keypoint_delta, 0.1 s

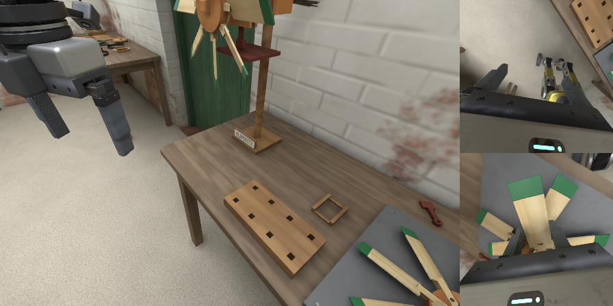R 369 447 32, 25 95 -19, -94 29 20, 50. L -196 164 237, 0 100 0, 94 0 -34, 110. Base. Camera 540, 0 63 77, 100 0 0

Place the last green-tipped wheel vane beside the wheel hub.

R521512462522485517545494504 L500500500500499500500499500 B500500500
